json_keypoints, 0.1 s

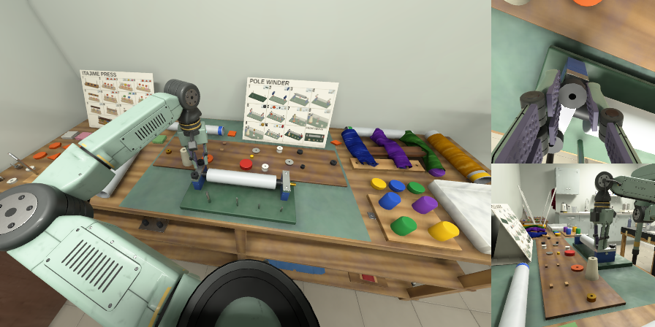R 673 185 105, 0 0 -100, 25 -97 0, 24. Base. Head 2 45. Camera 237 2 530, 71 2 -71, 3 -100 0
{"arm": {"points": [672.7, 185.3, 224.6, 667.1, 206.3, 104.6, 678.0, 164.0, 104.6]}, "base": [0.0, 0.0, 0.000], "head": [0.032, 0.785]}

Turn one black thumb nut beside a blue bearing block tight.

{"arm": {"points": [672.7, 186.4, 224.6, 674.8, 196.1, 104.6, 672.2, 176.2, 104.6]}, "base": [0.0, 0.1, 0.000]}
